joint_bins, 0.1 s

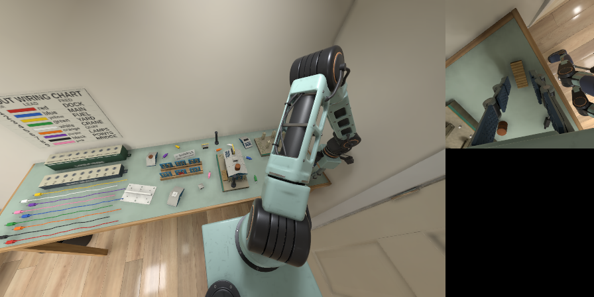R joints 27 54 -42 106 55 42 6, 274 -409 47, 1 0 -100, -95 30 0, 42. Torso joints 411. Base. Head -11 52. Camera -7 120 740, 60 -12 -79, -20 -98 0

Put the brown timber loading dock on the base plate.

130 130 130 127 130 126 127 77 128 128 128 128 128 128
